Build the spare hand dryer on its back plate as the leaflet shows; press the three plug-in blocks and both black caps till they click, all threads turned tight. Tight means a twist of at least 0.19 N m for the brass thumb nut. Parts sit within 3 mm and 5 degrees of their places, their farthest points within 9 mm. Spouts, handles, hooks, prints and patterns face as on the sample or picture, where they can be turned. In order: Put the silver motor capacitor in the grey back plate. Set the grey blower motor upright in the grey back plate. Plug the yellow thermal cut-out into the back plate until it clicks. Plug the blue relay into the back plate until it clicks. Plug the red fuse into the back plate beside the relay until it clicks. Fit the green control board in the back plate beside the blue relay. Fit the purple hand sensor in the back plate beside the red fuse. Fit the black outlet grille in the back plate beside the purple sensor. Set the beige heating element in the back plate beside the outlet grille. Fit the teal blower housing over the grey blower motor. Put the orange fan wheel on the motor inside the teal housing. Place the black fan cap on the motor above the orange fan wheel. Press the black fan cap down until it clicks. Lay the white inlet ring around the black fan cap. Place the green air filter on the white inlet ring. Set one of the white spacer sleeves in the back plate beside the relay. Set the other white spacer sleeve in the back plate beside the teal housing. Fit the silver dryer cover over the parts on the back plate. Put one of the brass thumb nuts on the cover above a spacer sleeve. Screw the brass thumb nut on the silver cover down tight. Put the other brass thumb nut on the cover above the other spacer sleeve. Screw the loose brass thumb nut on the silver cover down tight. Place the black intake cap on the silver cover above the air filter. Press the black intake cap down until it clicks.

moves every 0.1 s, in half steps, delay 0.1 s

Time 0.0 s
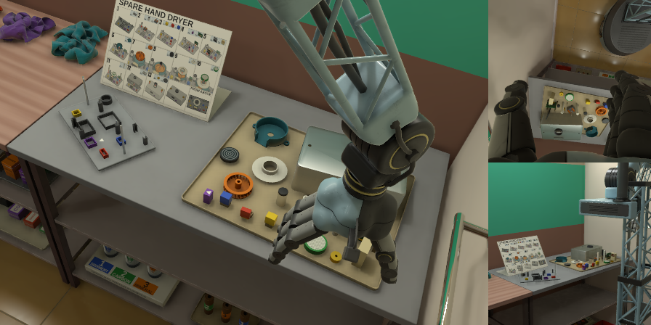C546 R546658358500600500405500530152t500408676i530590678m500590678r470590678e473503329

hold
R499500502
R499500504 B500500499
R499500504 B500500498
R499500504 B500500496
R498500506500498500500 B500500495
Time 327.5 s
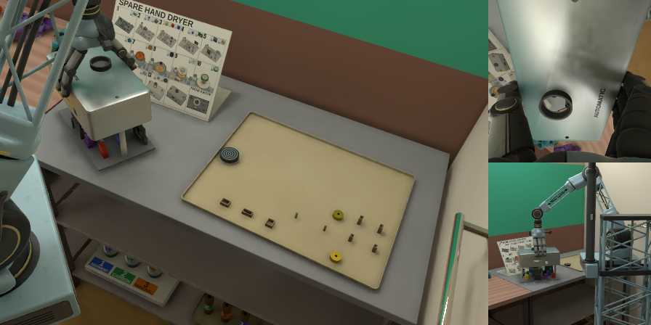C546 R416691512499600499418498443152t500401672i530596674m500597674r470597674e449555423

R501538498
R501538498
R501538498
R501538498
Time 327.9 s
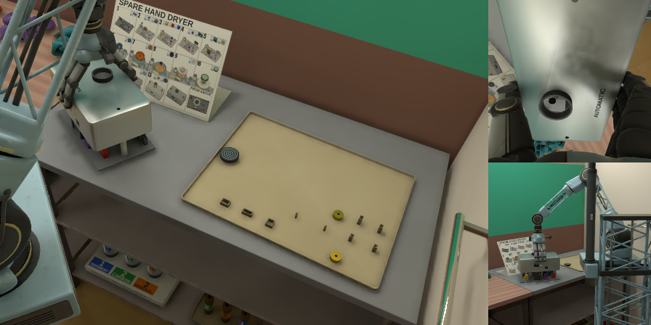C546 R416701512499600498418498443152t500401672i530596674m500597674r470597674e450559429

R498538499
R501536498
R500528500
R501518498
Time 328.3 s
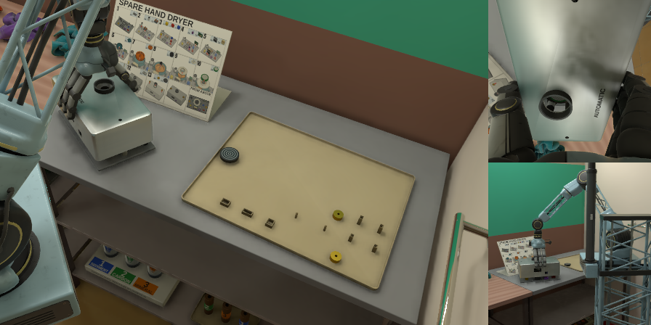C546 R416710512499600498418498443152t500401672i530596674m500597674r470597674e451563434

R501508498
R499502497
R499502497
R500502500
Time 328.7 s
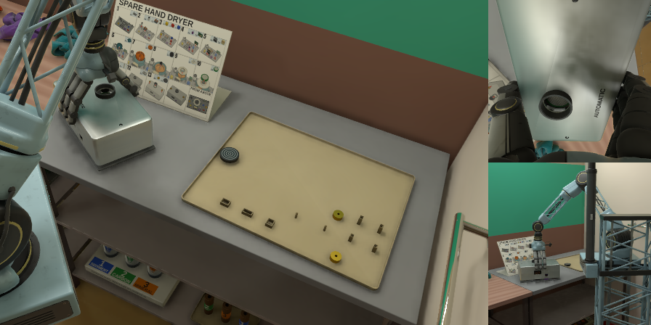C546 R416714512499600499418498443152t500401672i530596674m500597674r470597674e452565436

R500500500
hold
hold
hold
R501496498
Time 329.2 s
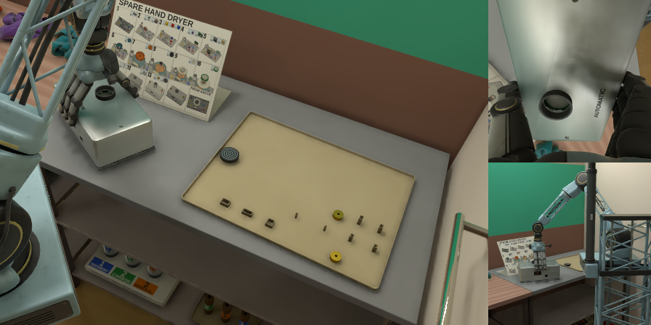C546 R416715512499600499418498443152t500401672i530596674m500597674r470597674e452566437

R501502498
hold
hold
hold
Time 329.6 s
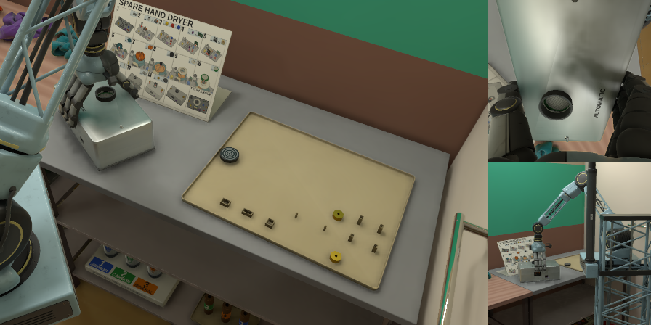C546 R416716512499600499418499443152t500401672i530596674m500597674r470597674e451566437

hold
R499500497t500514506i500491503m500494502r500491504
Rt500499500i500500501m500500501r500500501
Ri500501500m500501500r500501500
R500500500t500501500i500501500m500501500
Rt500501500i500500499m500500499r500500499
